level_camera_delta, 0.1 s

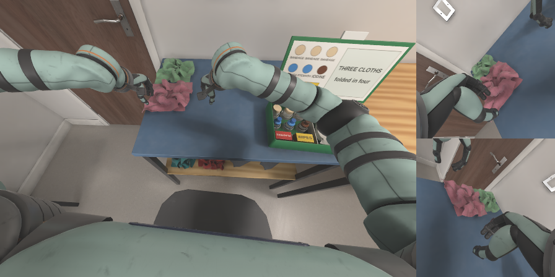R -2 372 359, 0 100 -1, -41 1 91, 26, tips 13 20 104, 17 58 105, 4 59 105. L -218 369 361, 0 100 -1, -10 -1 -99, 29, tips 12 -18 104, 18 -60 105, 3 -60 105. Base. Head 6 54. Camera 1340, -1 89 47, 100 1 0

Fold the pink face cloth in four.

R501500500500500500501t500500500i500500500m500500500 L501500500500500500499t500500500i500500500m500500500 B500544499
